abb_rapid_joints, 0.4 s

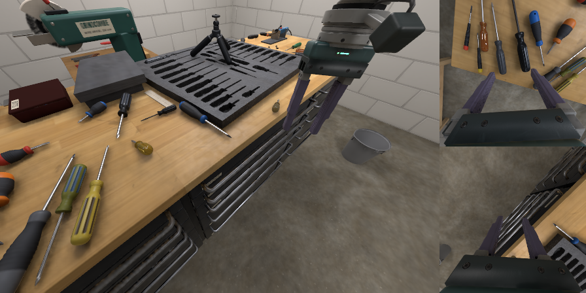R joints -20 75 3 116 80 -82 76, 212 -328 86, -8 15 -98, 80 60 3, 43. L joints 54 53 -53 86 68 -91 -130, 388 298 124, 8 -3 -100, 42 -91 6, 80. Torso joints 741. Camera 157 -53 283, 48 -44 -76, -68 -74 0
T_ROB_R: MoveAbsJ [-19.8,75.0,2.7,115.7,79.5,-81.5,75.6], vmax, fine, tool0;
T_ROB_R: g_MoveTo 43.0;
T_ROB_L: MoveAbsJ [54.0,52.8,-52.5,86.2,68.2,-90.9,-129.6], vmax, fine, tool0;
T_ROB_L: g_MoveTo 80.0;
Set_torso [740.7];

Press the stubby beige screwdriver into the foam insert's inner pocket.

T_ROB_R: MoveAbsJ [2.0,70.4,-13.3,104.6,79.6,-91.6,52.1], vmax, fine, tool0;
T_ROB_L: MoveAbsJ [54.0,52.8,-52.5,86.1,68.2,-90.8,-129.7], vmax, fine, tool0;
